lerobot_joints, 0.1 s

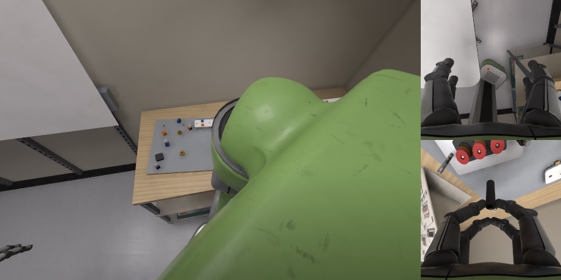R joints 75 -12 40 102 129 129 53, 177 -638 184, 4 -47 -88, 100 7 1, 12, tips 18 -14 146, 18 14 146, -18 5 143, -18 -6 142. L joints 16 -2 73 48 107 163 -148, 515 322 202, 0 0 -100, 52 -85 0, 126, tips 18 74 147, 18 -74 147, -18 -74 147, -18 74 147. Torso joints 806. Base. Head -56 55. Camera 73 -61 782, 32 -47 -82, -83 -56 0
{"right_j1.pos": 75.2, "right_j2.pos": -11.8, "right_j3.pos": 40.0, "right_j4.pos": 102.0, "right_j5.pos": 129.2, "right_j6.pos": 128.6, "right_j7.pos": 52.7, "right_grip.pos": 10, "right_thumb_x.pos": 18.1, "right_thumb_y.pos": -14.1, "right_thumb_z.pos": 145.8, "right_index_x.pos": 18.4, "right_index_y.pos": 14.4, "right_index_z.pos": 145.9, "right_middle_x.pos": -18.4, "right_middle_y.pos": 5.5, "right_middle_z.pos": 142.7, "right_ring_x.pos": -18.4, "right_ring_y.pos": -6.4, "right_ring_z.pos": 142.4, "left_j1.pos": 16.2, "left_j2.pos": -2.3, "left_j3.pos": 72.7, "left_j4.pos": 47.6, "left_j5.pos": 106.9, "left_j6.pos": 163.0, "left_j7.pos": -148.2, "left_grip.pos": 100, "left_thumb_x.pos": 18.4, "left_thumb_y.pos": 74.0, "left_thumb_z.pos": 146.6, "left_index_x.pos": 18.4, "left_index_y.pos": -74.1, "left_index_z.pos": 146.5, "left_middle_x.pos": -18.4, "left_middle_y.pos": -74.1, "left_middle_z.pos": 146.5, "left_ring_x.pos": -18.4, "left_ring_y.pos": 74.1, "left_ring_z.pos": 146.5, "t1.pos": 806.3, "forward.pos": 0.0, "left.pos": 0.0, "turn_left.pos": 0.0, "pan.pos": -56.1, "tilt.pos": 55.0}

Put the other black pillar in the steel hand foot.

{"right_j1.pos": 84.6, "right_j2.pos": -14.5, "right_j3.pos": 41.9, "right_j4.pos": 104.1, "right_j5.pos": 130.0, "right_j6.pos": 130.4, "right_j7.pos": 47.0, "right_grip.pos": 0, "right_thumb_x.pos": 18.1, "right_thumb_y.pos": -1.6, "right_thumb_z.pos": 140.8, "right_index_x.pos": 18.4, "right_index_y.pos": -2.8, "right_index_z.pos": 138.8, "right_middle_x.pos": -18.4, "right_middle_y.pos": -1.1, "right_middle_z.pos": 138.9, "right_ring_x.pos": -18.4, "right_ring_y.pos": 0.6, "right_ring_z.pos": 138.7, "left_j1.pos": 16.2, "left_j2.pos": -2.2, "left_j3.pos": 72.6, "left_j4.pos": 47.7, "left_j5.pos": 106.9, "left_j6.pos": 162.9, "left_j7.pos": -148.1, "left_grip.pos": 100, "left_thumb_x.pos": 18.4, "left_thumb_y.pos": 74.0, "left_thumb_z.pos": 146.6, "left_index_x.pos": 18.4, "left_index_y.pos": -74.1, "left_index_z.pos": 146.5, "left_middle_x.pos": -18.4, "left_middle_y.pos": -74.1, "left_middle_z.pos": 146.5, "left_ring_x.pos": -18.4, "left_ring_y.pos": 74.1, "left_ring_z.pos": 146.5, "t1.pos": 806.2, "forward.pos": 0.1, "left.pos": 0.0, "turn_left.pos": 0.0, "pan.pos": -56.0, "tilt.pos": 55.0}
